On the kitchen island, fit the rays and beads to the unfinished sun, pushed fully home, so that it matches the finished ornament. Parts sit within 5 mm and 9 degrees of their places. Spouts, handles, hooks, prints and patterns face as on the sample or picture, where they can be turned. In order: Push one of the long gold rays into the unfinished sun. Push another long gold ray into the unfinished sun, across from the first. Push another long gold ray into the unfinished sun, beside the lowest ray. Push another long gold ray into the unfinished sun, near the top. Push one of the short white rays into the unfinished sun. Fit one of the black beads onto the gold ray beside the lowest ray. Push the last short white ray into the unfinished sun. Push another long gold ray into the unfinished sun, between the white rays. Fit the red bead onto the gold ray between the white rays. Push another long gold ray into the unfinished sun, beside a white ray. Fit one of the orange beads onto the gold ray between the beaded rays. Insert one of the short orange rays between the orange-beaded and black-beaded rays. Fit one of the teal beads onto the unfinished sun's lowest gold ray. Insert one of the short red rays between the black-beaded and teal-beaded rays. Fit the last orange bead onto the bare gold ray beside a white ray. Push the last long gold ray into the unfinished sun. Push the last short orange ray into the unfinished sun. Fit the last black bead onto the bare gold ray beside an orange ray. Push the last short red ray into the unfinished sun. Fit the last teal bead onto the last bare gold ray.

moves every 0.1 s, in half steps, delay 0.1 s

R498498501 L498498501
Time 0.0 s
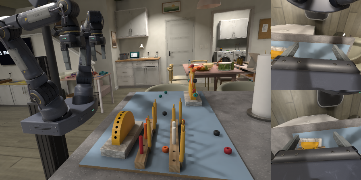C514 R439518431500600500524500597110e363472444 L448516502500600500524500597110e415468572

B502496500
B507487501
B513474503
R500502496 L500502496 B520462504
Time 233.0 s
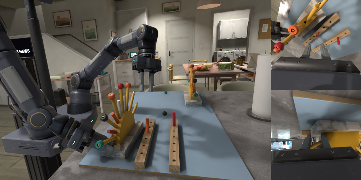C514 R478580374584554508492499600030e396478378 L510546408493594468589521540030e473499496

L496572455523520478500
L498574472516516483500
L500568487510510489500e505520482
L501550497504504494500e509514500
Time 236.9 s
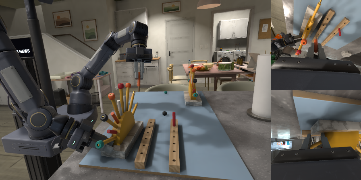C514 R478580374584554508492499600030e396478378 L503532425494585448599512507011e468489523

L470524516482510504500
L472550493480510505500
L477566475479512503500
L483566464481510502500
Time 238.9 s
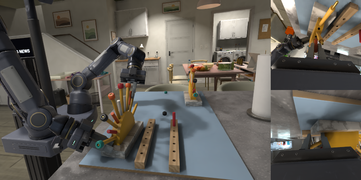C514 R478580374584554508492499600030e396478378 L493552420483570430598515492011e475498532

L498506492
L498508492
L497510495
L497510495
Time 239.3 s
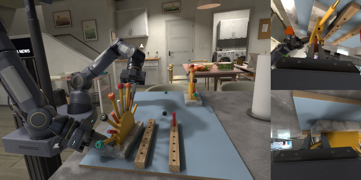C514 R478580374584554508492499600030e396478378 L493553419483570430598515492011e475498531

L497510493
L498512490
L497516488
L496520487
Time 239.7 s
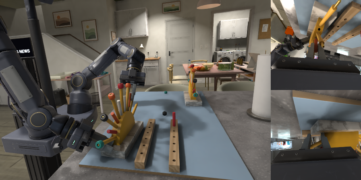C514 R478580374584554507492499600030e396478378 L493554418483570430598515492011e476498531

L495522485
L494526483
L492530479
L493532477
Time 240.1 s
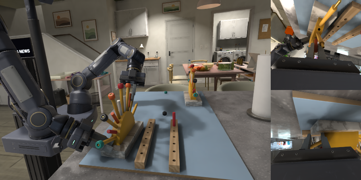C514 R478580374584554507492499600030e396478378 L493554418484569430599515492011e476499531

L493532477
L493532477
L492534475
L492534475
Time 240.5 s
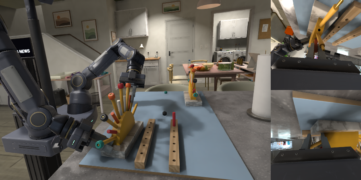C514 R478580374584554507492499600030e396478378 L492556417483569430598515492011e477499529

L492534475
L493532477
L493532477
L493532477
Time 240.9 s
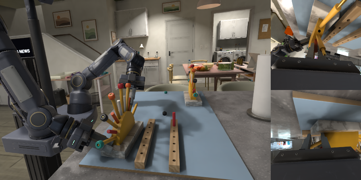C514 R478580374584554507492499600030e396478378 L492558416483569430598515492011e478500528

L502502495
L500502496
hold
hold
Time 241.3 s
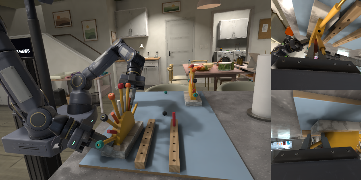C514 R478580374584554508492499600031e396478378 L492558415483570431598516491011e477500528

hold
hold
L499500498
L498496501
R496528500 L499496503
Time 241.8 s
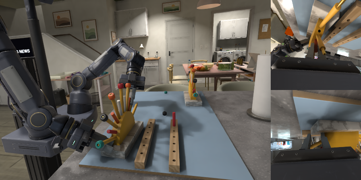C514 R478580374584554508492499600030e396478378 L492558415483570431598516492011e477500528

hold
R493526499
hold
hold
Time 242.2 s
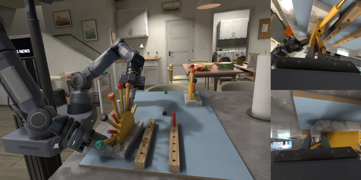C514 R478580374584554508491499600031e396478378 L492558415483570430598515492011e477499528

L498500501
hold
hold
hold
L500500500
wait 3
L500500500500500500527
L500498500
L499496503
hold
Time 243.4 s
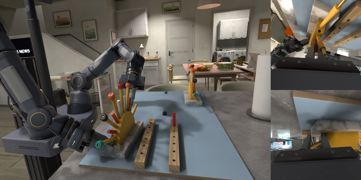C514 R478580374584554508492499600030e396478378 L492558415483570430598515492015e477500528

L501498502
hold
hold
hold
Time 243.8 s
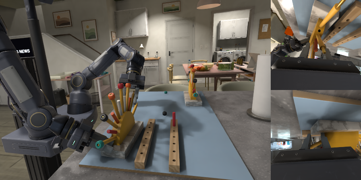C514 R478580374584554508492499600030e396478378 L492557416483570430598515492038e477499529

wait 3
L501490506
L503476516
L515464526503498501500
L529456533506494499500
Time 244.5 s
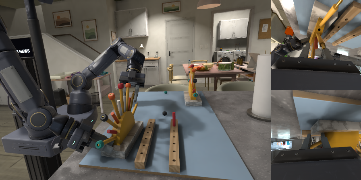C514 R478580374584554508492499600030e396478378 L493554418483570431598515492038e476498530

L547464538513488500500
L565476544522482500500
L577500550527478501500
L578522552529474500500
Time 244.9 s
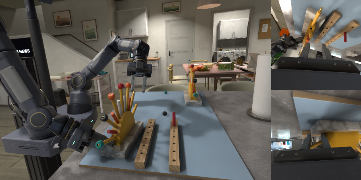C514 R478580374584554508492499600030e396478378 L504547427490578438599516504038e472494531

L573544551530474499500
L566556550530474499500
L561566549529474500500
L556570548529474500500
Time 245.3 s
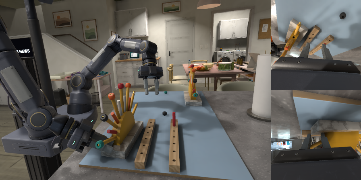C514 R478580374584554508492499600030e396478378 L518556437500588453596513523038e472493526

L552574548531474501500
L547574548530474499500
L539568545526478499500
L530560539520484499500
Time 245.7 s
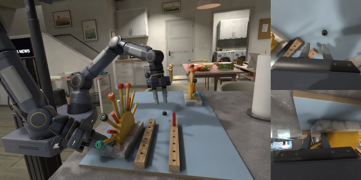C514 R478580374584554508492499600030e396478378 L531573448507597477589504546038e475496519

L520546528513490498500
L510536517506494499500
L503522507
hold
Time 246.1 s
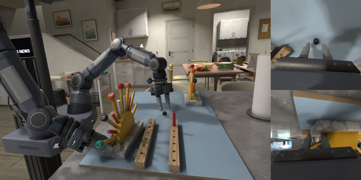C514 R478580374584554508492499600030e396478378 L535583454509598485586500552038e478500516

hold
L500500500
L499512498
L497526499
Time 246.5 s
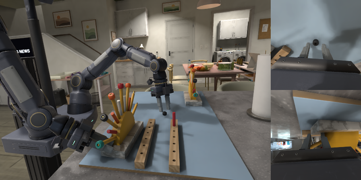C514 R478580374584554508492499600030e396478378 L535583454509598485586500552038e478500516

L497526499
L500516500e508510503
L500508500e504508505
Le501502502
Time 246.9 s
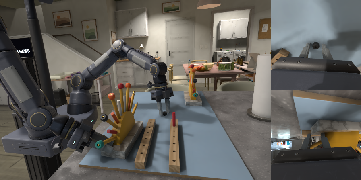C514 R478580374584554508492499600030e396478378 L535588454509598485586500552038e480502516

hold
hold
L497500499500500500462
hold
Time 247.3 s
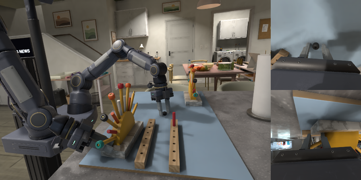C514 R478580374584554508492499600030e396478378 L535588454509598485586500552038e480502516

L500498500
hold
hold
hold
hold
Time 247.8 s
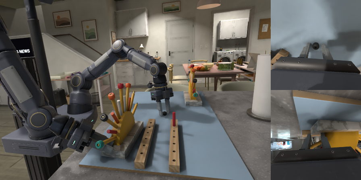C514 R478580374584554508492499600030e396478378 L535588454509598485586500552038e480502516

hold
hold
hold
L497498499
L497484499
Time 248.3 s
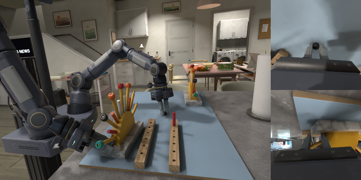C514 R478580374584554508492499600030e396478378 L535588454509598485586500552020e480502516

L495466498498500501500
L488450497491498504500
L480440496481496507500
L472430493472494511500
